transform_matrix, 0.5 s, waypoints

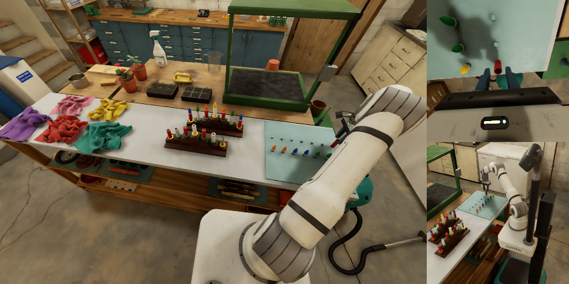R 589 -430 75, 0 0 -100, 100 -7 0, 34. Base. Camera -1 159 707, 62 7 -79, 11 -99 0
matrix: 0.073 0.997 0.000 0.589 0.997 -0.073 0.003 -0.430 0.003 0.000 -1.000 0.075; gripper: 0.034
base: 0.000 0.000 0.000

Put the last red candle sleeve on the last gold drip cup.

matrix: 0.073 0.997 0.001 0.590 0.997 -0.073 0.004 -0.430 0.004 0.001 -1.000 0.046
